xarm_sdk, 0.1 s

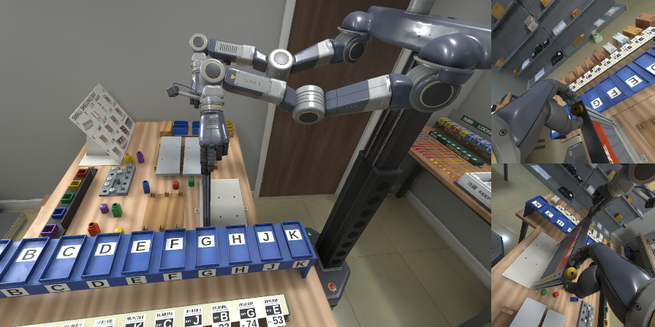R 645 -129 1191, 0 -1 -100, 0 100 -1, 32, tips 15 24 124, 23 70 125, 7 70 125, -10 40 66, -21 39 59. L 644 190 1192, 0 0 -100, 0 -100 0, 32, tips 15 -23 124, 24 -70 126, 6 -70 125, -10 -40 66, -22 -39 60. Base. Camera 657 729 1610, -18 -77 -61, -98 15 10
right.set_servo_cartesian([644.9, -128.6, 1190.8, -179.7, 0.3, -179.8])
right.set_gripper_position(280)
right.move_thumb(14.9, 23.6, 124.3)
right.move_index(23.4, 70.2, 125.3)
right.move_middle(6.6, 70.2, 125.2)
right.move_ring(-9.7, 40.4, 66.2)
right.move_little(-21.4, 39.4, 59.3)
left.set_servo_cartesian([643.6, 190.5, 1191.7, 179.9, -0.1, 0.2])
left.set_gripper_position(286)
left.move_thumb(15.0, -22.9, 124.5)
left.move_index(23.6, -70.4, 125.6)
left.move_middle(5.8, -70.0, 125.4)
left.move_ring(-10.0, -40.5, 65.7)
left.move_little(-21.5, -39.4, 59.7)
base.move(0.0, 0.0, 0.0)

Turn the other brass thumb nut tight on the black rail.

right.set_servo_cartesian([645.6, -129.0, 1190.5, -179.7, 0.2, -179.9])
right.move_thumb(15.0, 23.4, 124.3)
right.move_index(23.3, 70.1, 125.3)
right.move_middle(6.6, 70.3, 125.2)
right.move_ring(-9.7, 39.9, 65.6)
right.move_little(-20.8, 39.5, 58.8)
left.set_servo_cartesian([645.8, 190.9, 1190.9, 179.9, -0.1, 0.1])
left.set_gripper_position(290)
left.move_thumb(15.2, -22.4, 124.5)
left.move_index(23.6, -71.1, 125.6)
left.move_middle(5.8, -70.8, 125.4)
left.move_ring(-9.9, -40.2, 65.2)
left.move_little(-20.8, -39.4, 59.0)
